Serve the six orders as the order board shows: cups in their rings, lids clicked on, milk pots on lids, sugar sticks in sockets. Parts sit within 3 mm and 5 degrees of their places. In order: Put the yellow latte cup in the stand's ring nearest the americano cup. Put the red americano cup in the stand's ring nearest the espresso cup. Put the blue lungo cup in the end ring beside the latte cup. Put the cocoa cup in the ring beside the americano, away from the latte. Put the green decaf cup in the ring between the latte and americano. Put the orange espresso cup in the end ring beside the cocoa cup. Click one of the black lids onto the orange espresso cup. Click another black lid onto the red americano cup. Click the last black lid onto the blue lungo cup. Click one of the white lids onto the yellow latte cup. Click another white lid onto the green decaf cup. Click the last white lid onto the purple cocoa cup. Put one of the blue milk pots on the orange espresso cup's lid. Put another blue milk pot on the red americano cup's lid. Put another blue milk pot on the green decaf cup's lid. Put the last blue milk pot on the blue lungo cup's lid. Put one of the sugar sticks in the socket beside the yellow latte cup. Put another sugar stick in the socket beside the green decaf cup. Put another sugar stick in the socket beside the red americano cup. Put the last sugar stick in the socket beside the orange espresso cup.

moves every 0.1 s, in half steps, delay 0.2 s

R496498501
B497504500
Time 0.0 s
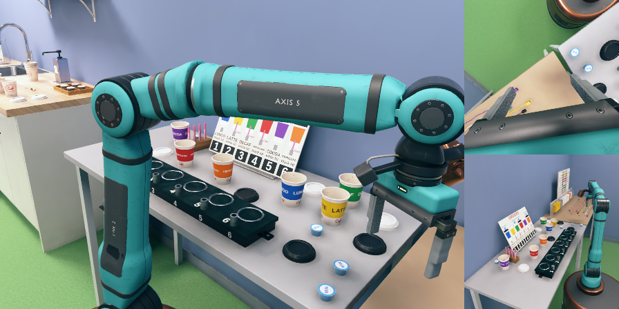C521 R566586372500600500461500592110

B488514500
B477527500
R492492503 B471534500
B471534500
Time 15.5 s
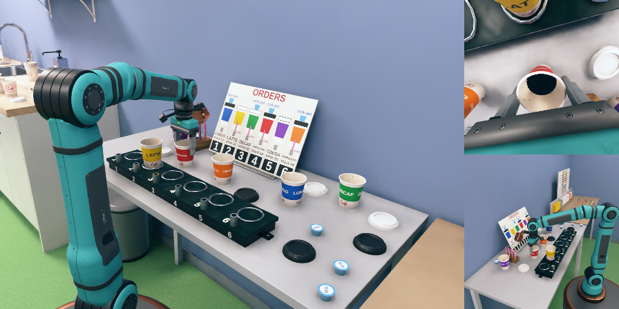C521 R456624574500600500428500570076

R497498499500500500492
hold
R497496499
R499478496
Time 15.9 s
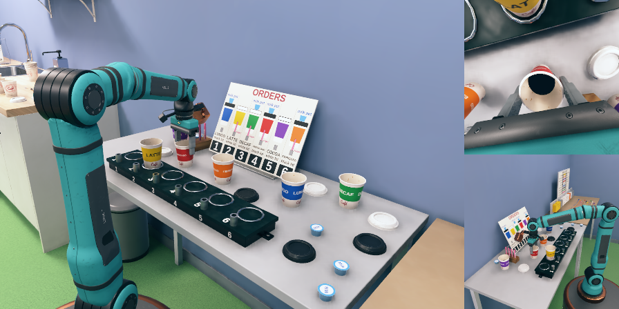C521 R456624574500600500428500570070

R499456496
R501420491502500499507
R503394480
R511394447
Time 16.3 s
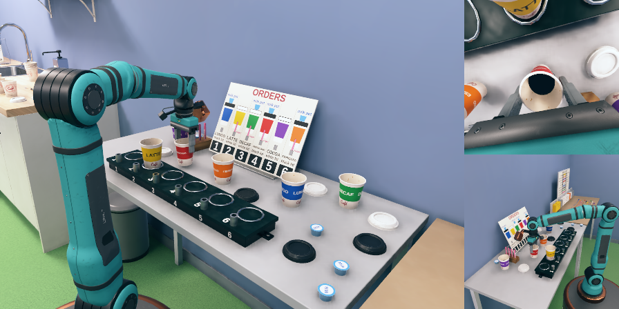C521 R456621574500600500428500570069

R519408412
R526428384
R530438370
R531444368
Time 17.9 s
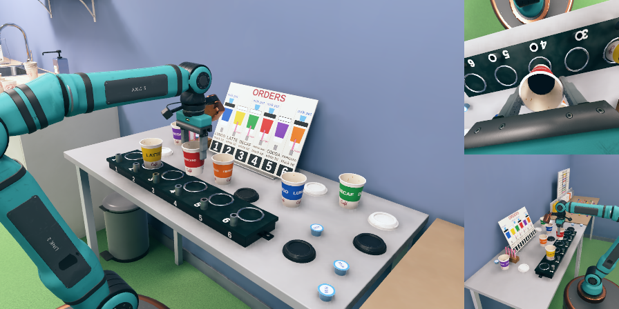C521 R471603510500600501428499570070

hold
hold
hold
hold
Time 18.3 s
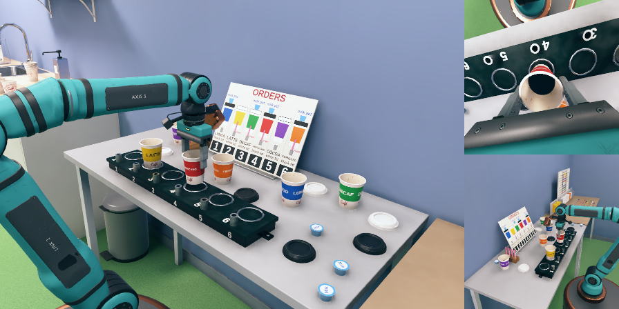C521 R471609509500600500428500570070

R499508498
R499520498
R499526498
R498526501
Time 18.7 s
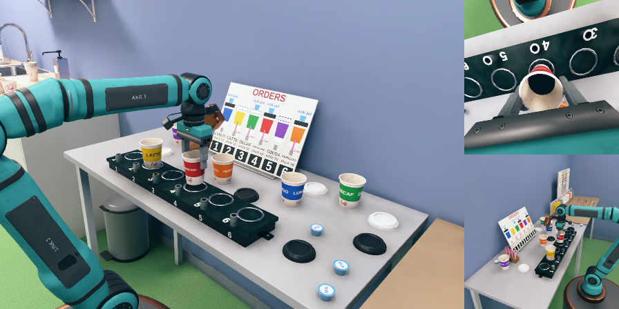C521 R471609509500600500428500570070

R498520501
R498514501
hold
hold
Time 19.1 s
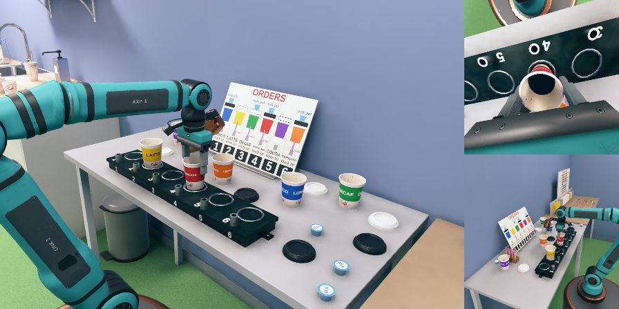C521 R471614509500600500428500570070

hold
hold
R499500498500500500530
hold
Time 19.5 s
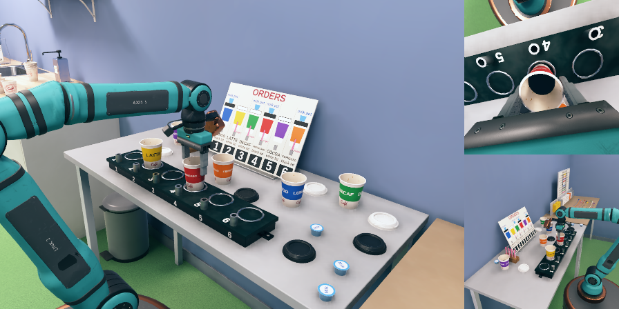C521 R471614509500600500428500570070

hold
hold
R498496501
R498478501
R498454501
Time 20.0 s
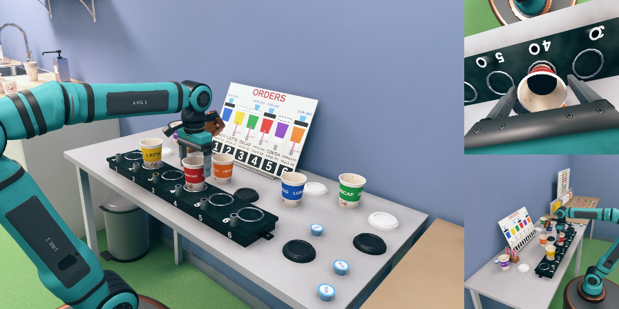C521 R471614509500600500428500570100

R502420499
R514396497
R549408495
R589436493498500501508
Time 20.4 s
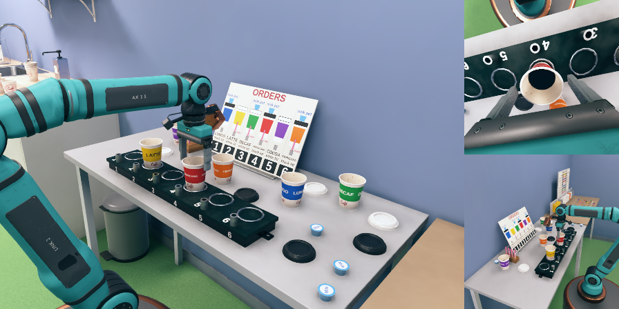C521 R471607509500600500428500570100

R623470494
R640492492
R645508490
R646518488
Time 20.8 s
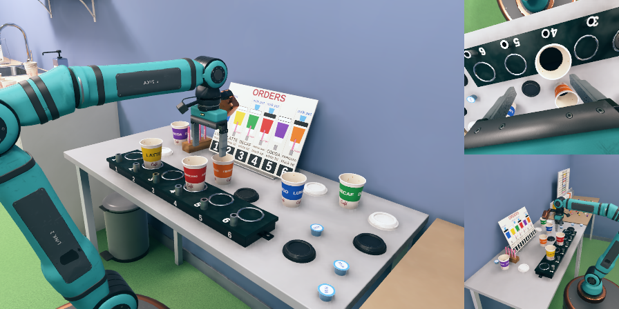C521 R485597508500600500428500570108

R646522488
R646526488
R645526488
R645528488
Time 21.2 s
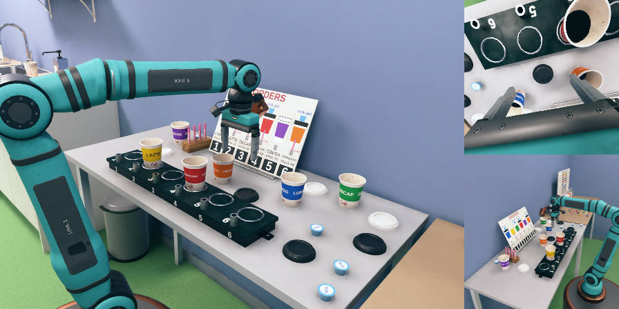C521 R508599507499600500428500570108

R645528488
R643526489
R628526490
R605528492
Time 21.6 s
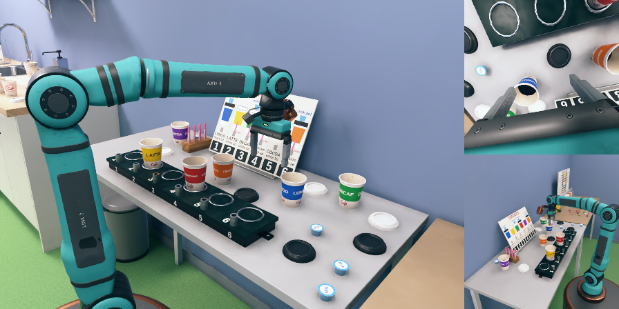C521 R530604505499600500428500570108

R568530493
R535530496
R512522498
hold
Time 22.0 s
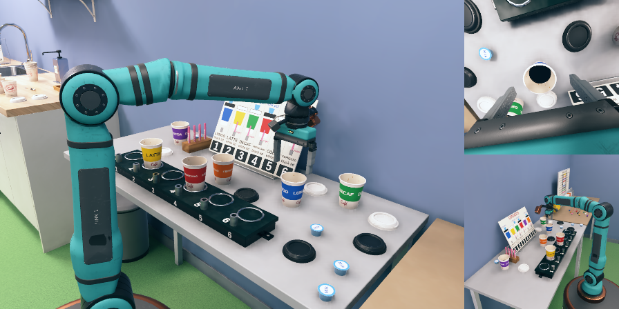C521 R546608504499600500428500570108

hold
hold
hold
R500524500
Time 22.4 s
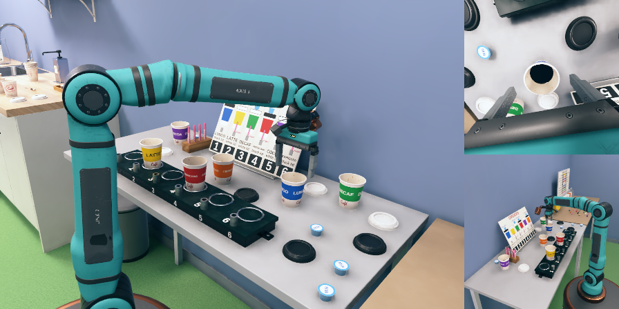C521 R547611504500600499428500570108

R500548500
R499570498
R497574499
R497556499
R497534499
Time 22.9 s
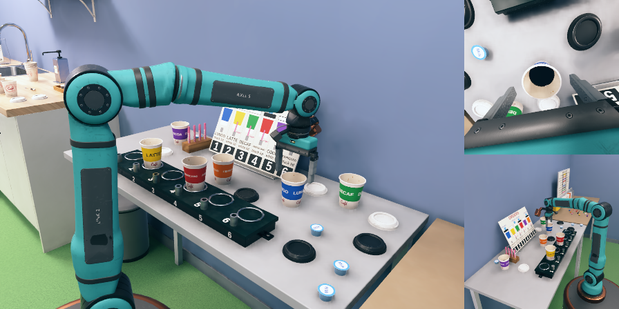C521 R547616504500600499428500570108

R497516499
hold
hold
R500498500502500499460
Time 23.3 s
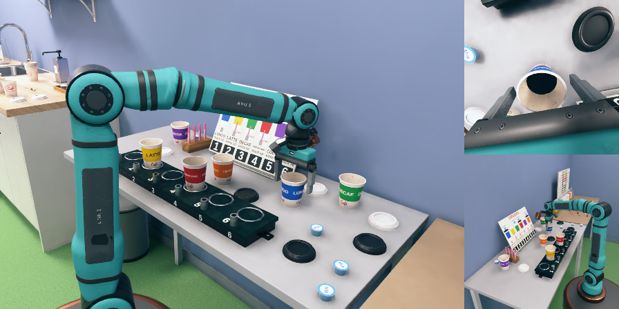C521 R547624504500600499428500570108

R500496500502500499460
R500496500502500499472
hold
R497494499
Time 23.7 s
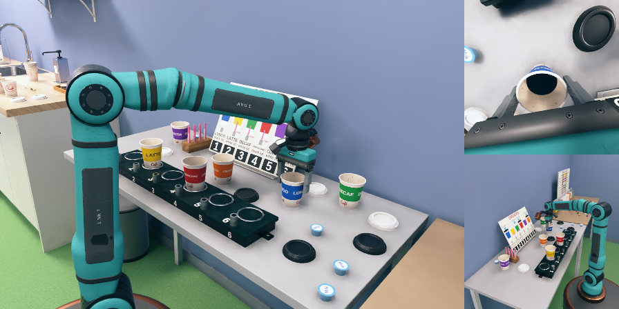C521 R547624504500600500428500570078

R497476499
R496450499500500500493
R489414504
R474390511
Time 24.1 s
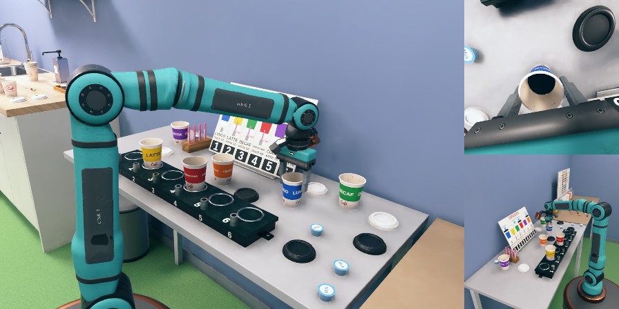C521 R547624504500600500428500570071

R443392525
R411408541
R385428552500500500506
R372436559
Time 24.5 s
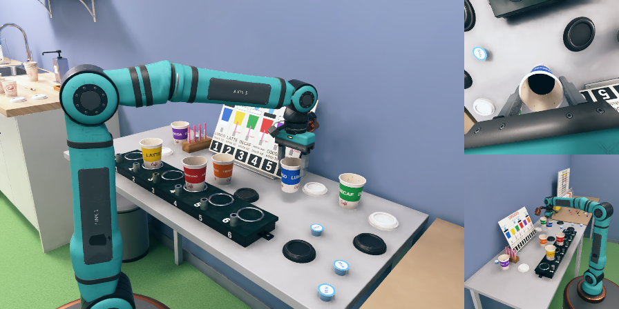C521 R544610506500600500428500570069

R369440560
R369442560
R369442560
R367444561
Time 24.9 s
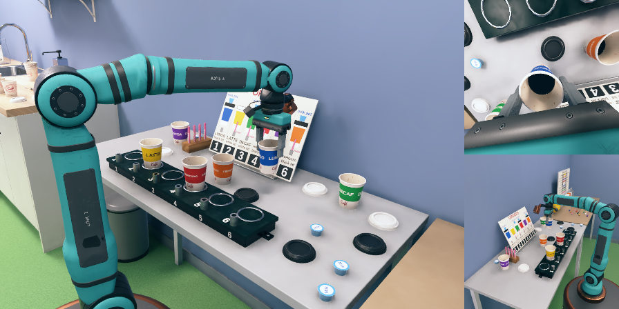C521 R526599514501600500428501570069

R367446561
R365450561
R365456561
R363460562
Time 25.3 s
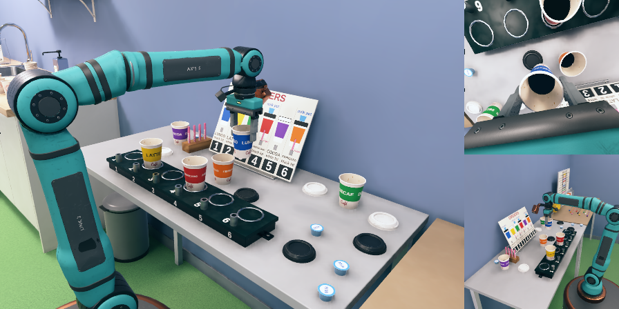C521 R506590524501600500428501570070

R361470563
R359476564
R357482564
R358484566
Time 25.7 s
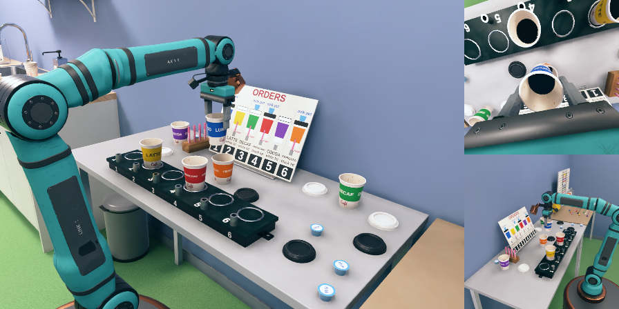C521 R485584534501600500428501570069

R358486566
R360486565
R357490564
R357492564
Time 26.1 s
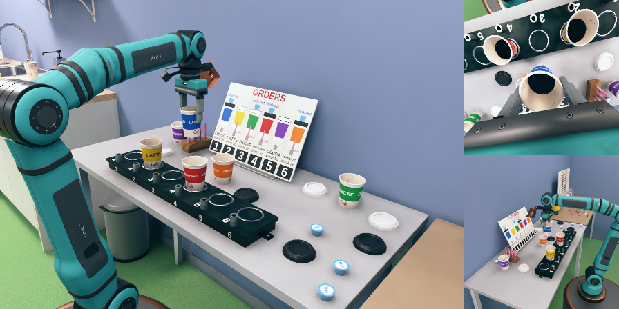C521 R463582544501600500428501570069

R357496564
R357498564
R358498566
R358504566
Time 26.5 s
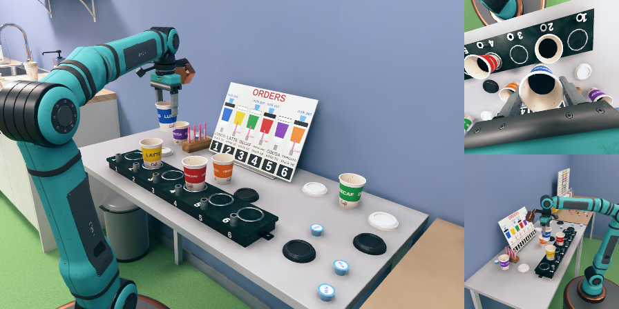C521 R442580554501600500428501570069

R365522561
R377548555
R412586540
R447614523
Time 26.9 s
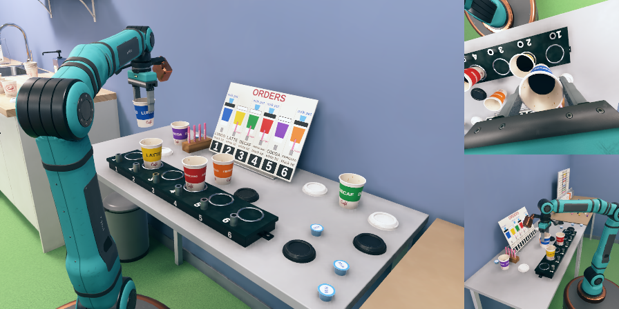C521 R420581564501600500428501570069

R476622509
R490612502501500502500
R497586499
R499560498
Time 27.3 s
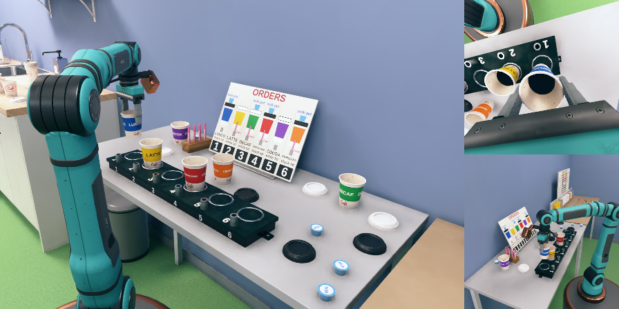C521 R409596570500600500428500570070

R499534498
hold
hold
hold
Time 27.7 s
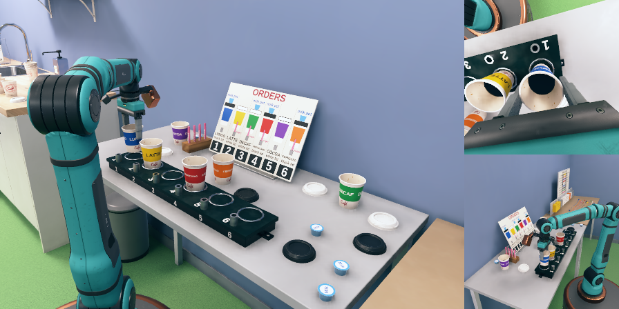C521 R409608570500600500428500570070

hold
R499508498
R499518498
R499524498
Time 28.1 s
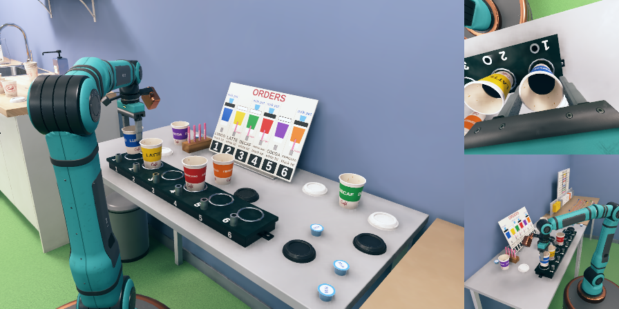C521 R409609570500600500428500570069

R499524498
R499520498
R499514498
hold
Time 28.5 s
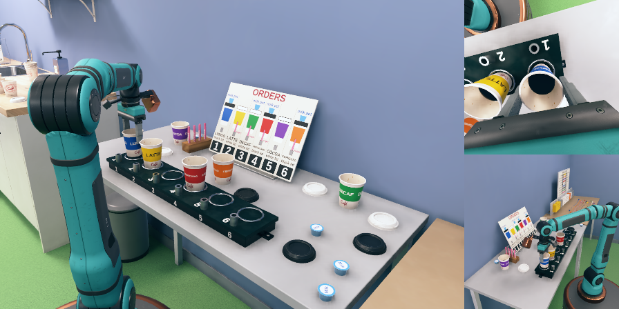C521 R409612570500600500428500570069

hold
hold
R499500496500500500530
hold
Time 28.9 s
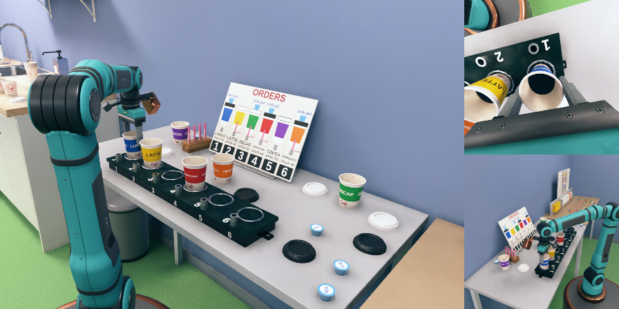C521 R409614570500600500428500570069

hold
hold
R499488498
R499468498
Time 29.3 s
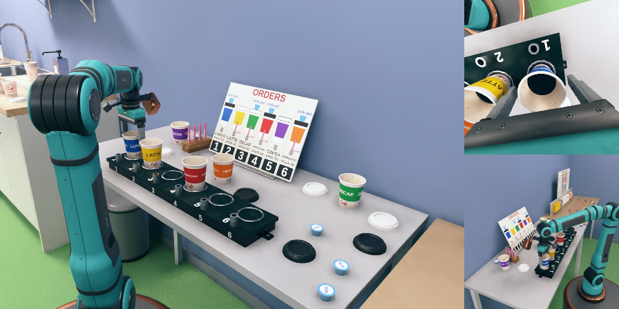C521 R409614570500600500428500570099

R500438500
R501404502
R513400523
R531420557
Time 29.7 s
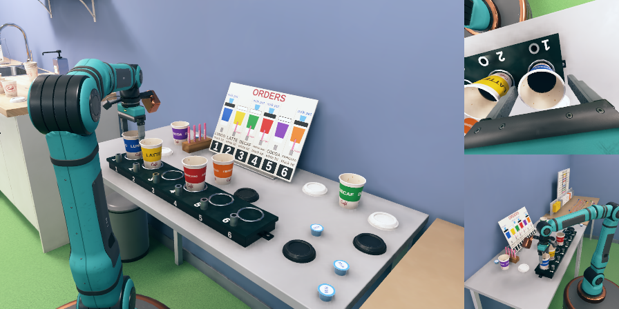C521 R409611570500600500428500570099

R548454591500500500508
R560484612
R563504622
R566512623
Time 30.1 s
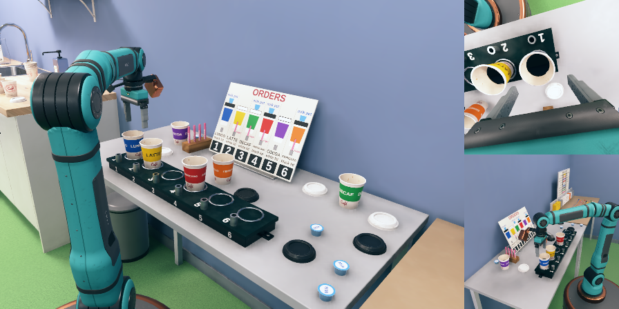C521 R413598577500600500428500570101

R566516623
R566518623
R568518624
R566518625
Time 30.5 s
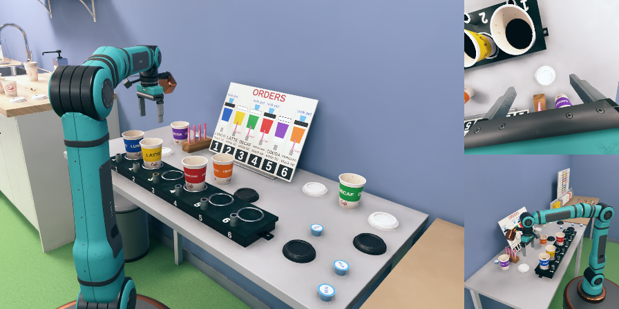C521 R423599596500600500428500570107

R568518624
R566520623
R560524612
R551530594
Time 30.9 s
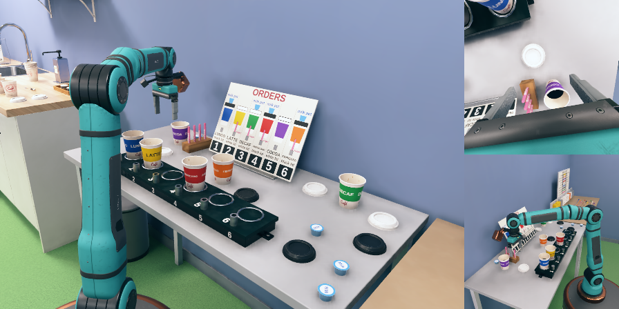C521 R433602616500600500428500570107

R535534568
R520534537
R510528516
hold
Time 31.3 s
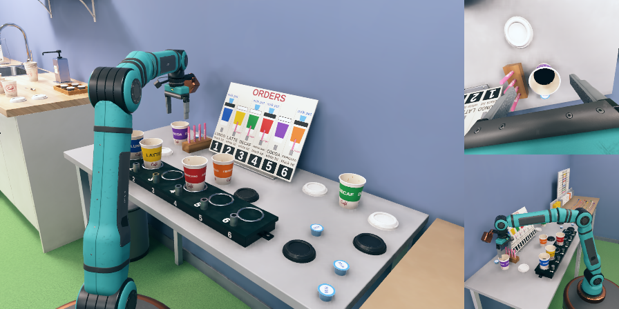C521 R442607633500600500428500570107

hold
hold
hold
hold
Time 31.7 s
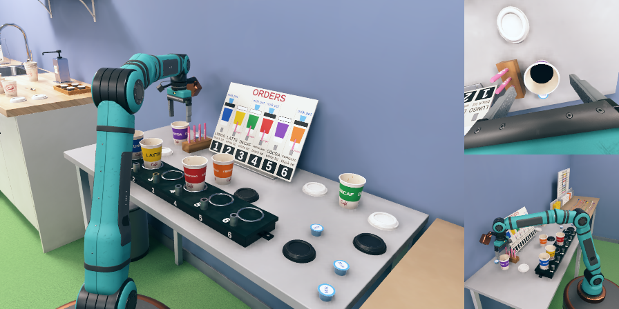C521 R443610635500600500428500570107

hold
hold
R499496496
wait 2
R499522496
R497548497
R497570499
R497572499
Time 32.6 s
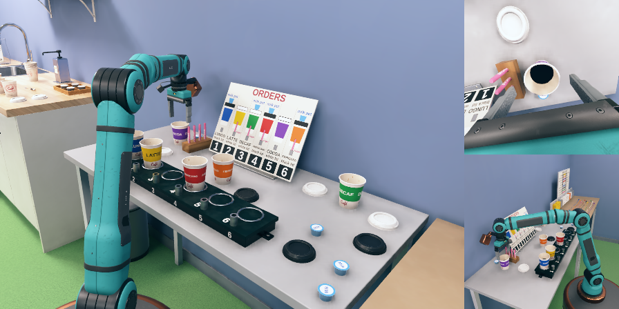C521 R443612635500600500428500570107

R499556498
R499534496
hold
hold
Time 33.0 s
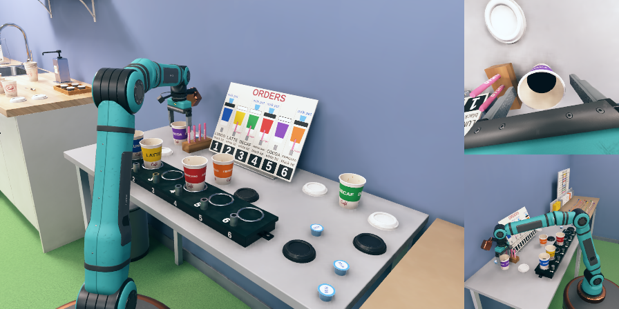C521 R443623635500600500428500570107

hold
R499498498500500500460
hold
hold
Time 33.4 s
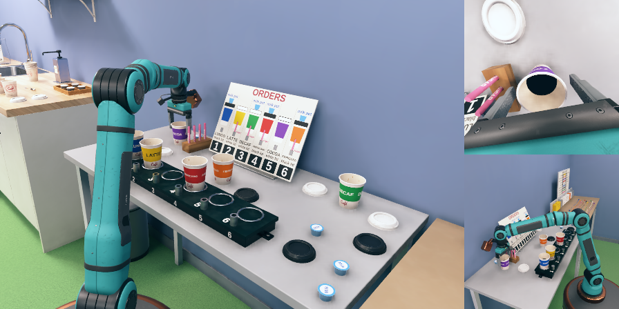C521 R443624635500600500428500570107

hold
R499492498
R499474498
R501448496500500500492
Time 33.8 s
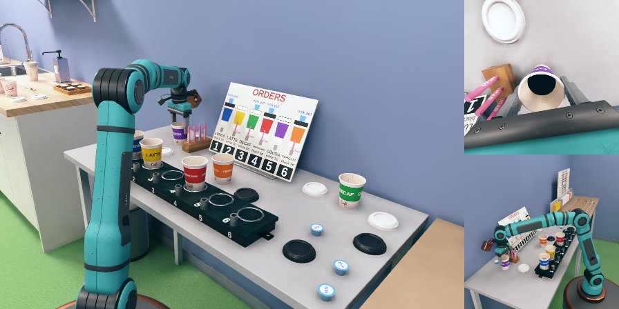C521 R443624635500600500428500570073

R502412489
R505380479
R511362464
R515360448
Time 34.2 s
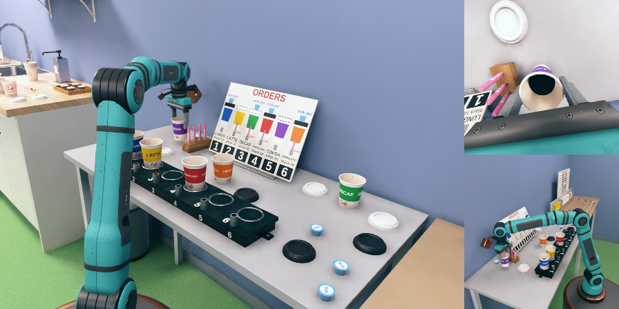C521 R443616634500600500428500570070

R524376425
R531398402500500500507
R538430380
R542458364
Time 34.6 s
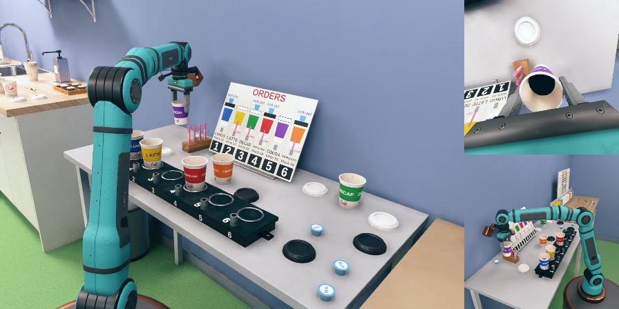C521 R446596626500600500428500570069

R546476356
R549484353
R548486351
R548488351
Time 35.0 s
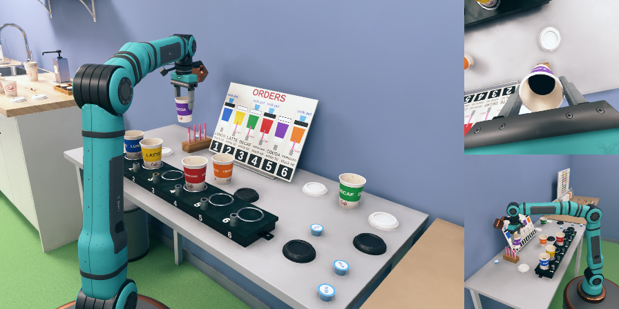C521 R453589606499600500428499570070

R546488351
R546488351
R547488353
R548486351
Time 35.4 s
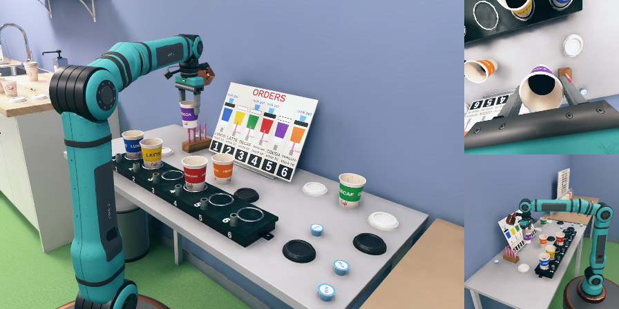C521 R460588583499600500428499570070

R548486351
R548488351
R548488351
R549488353
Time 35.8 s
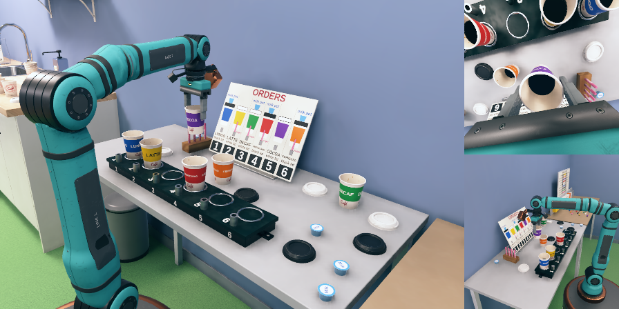C521 R468586560499600500428499570070

R549488353
R548488351
R548490351
R548494351
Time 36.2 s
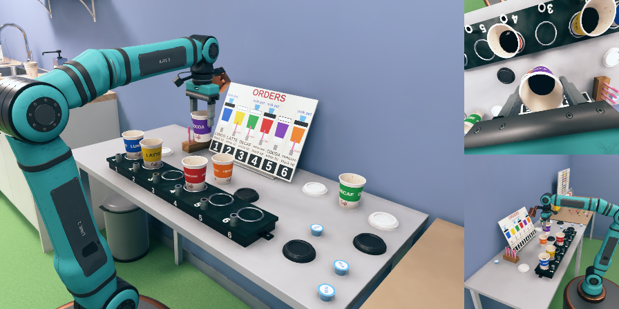C521 R476585537499600501428499570070

R549496353
R549500353
R548508355
R545524360
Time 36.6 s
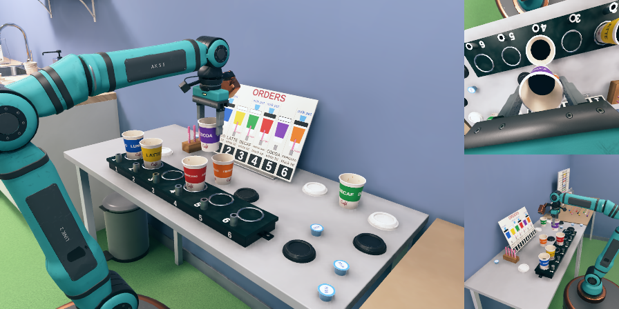C521 R484584514499600501428499570070

R536560387
R527594416
R515610448
R508606469
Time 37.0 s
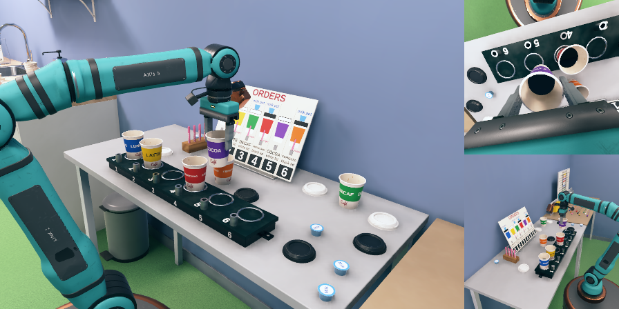C521 R490590494499600501428499570070

R503582486
R502558493
R499532498
hold
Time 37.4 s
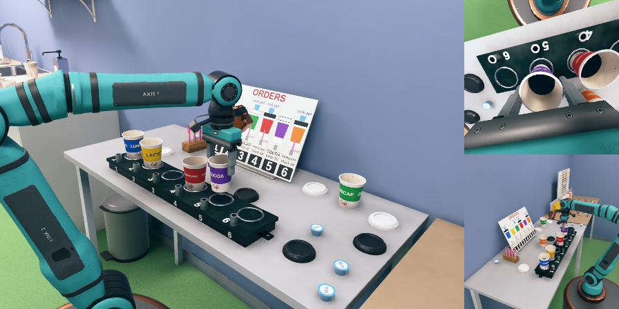C521 R492605489499600500428500570070

hold
hold
hold
hold
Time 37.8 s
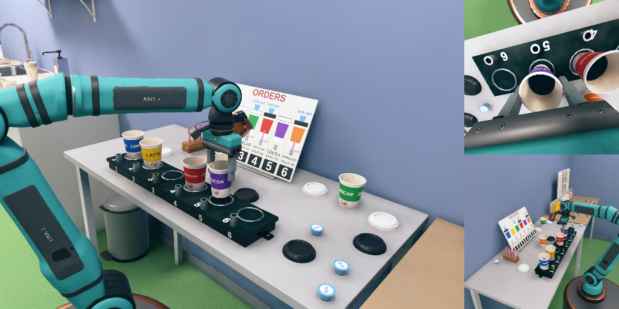C521 R492609489500600500428500570070

hold
R498498501
hold
hold
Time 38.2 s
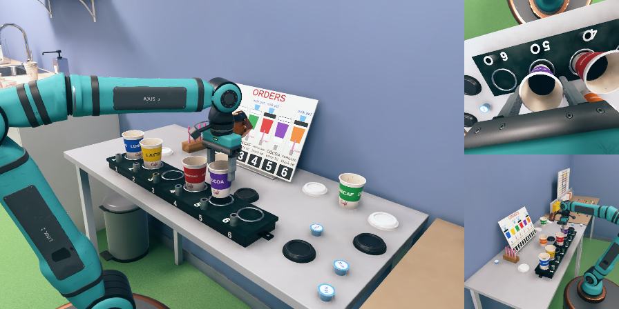C521 R492609489500600500428500570070

R497510499
R497520499
R497528499
R497526499
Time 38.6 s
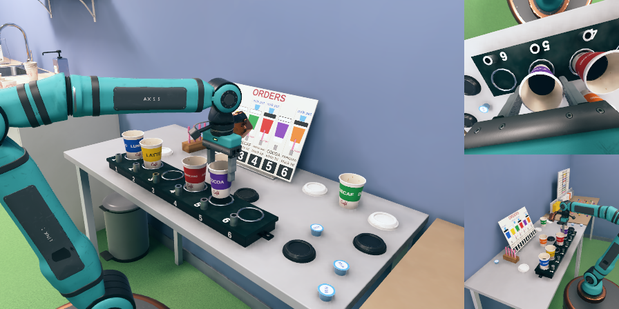C521 R492609489500600500428500570070

R498520501
R498514501
hold
hold
